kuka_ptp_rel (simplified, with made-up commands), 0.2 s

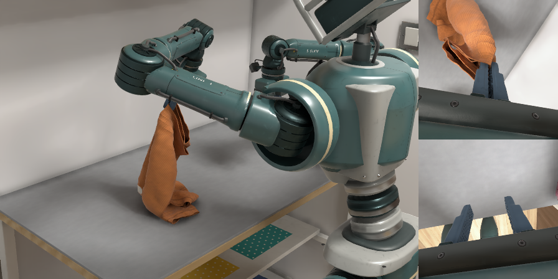R joints 91 55 -85 116 -87 95 61, 404 -214 980, 0 1 -100, 1 -100 -1, 51. L joints 110 33 -94 107 86 -91 -3, 485 120 1070, 36 9 -93, 90 24 37, 3. Torso joints 382. Base. Camera -534 1119 1545, 61 -70 -37, -74 -67 4

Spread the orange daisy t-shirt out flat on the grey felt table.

R: PTP_REL {A1 -0.07, A2 0.27, A3 0.01, A4 0.03, A5 -0.01, A6 -0.11, A7 -0.24}
L: PTP_REL {A1 0.04, A2 -0.31, A3 -0.01, A4 -0.14, A5 0.03, A6 -0.10, A7 0.12}
L: GRIP(0.0)
SET_base({forward 0.0, left -6.1, turn_left -0.01})
